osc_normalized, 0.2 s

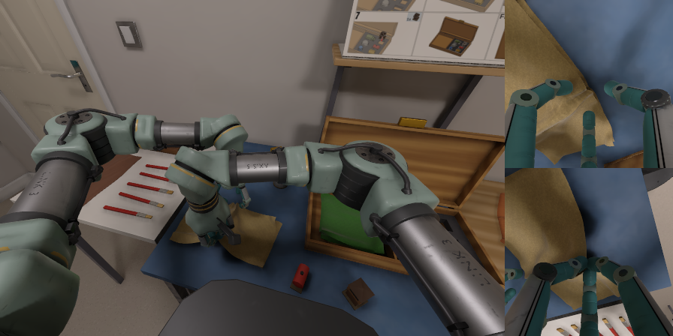R 354 188 63, 9 1 -100, -49 87 -3, 0, tips 0 -10 147, 4 2 147, -6 5 146. L 501 185 46, 6 0 -100, 100 -3 6, 46, tips 0 31 146, 27 -16 147, -27 -16 147. Base. Head 15 40. Camera 108 24 525, 74 20 -65, 26 -97 0

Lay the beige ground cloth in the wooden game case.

[0.000, 0.000, 0.000, 0.011, -0.016, 0.002, 0.82, 0.000, 0.000, 0.000, 0.000, 0.000, 0.000, 0.000, 0.000, 0.000, 0.003, 0.000, -0.046, 0.000, 0.000, 0.000, 0.35, 0.000, 0.000, 0.000, 0.000, 0.000, 0.000, 0.000, 0.000, 0.000, 0.000, 0.000, 0.000, 0.000, 0.000]
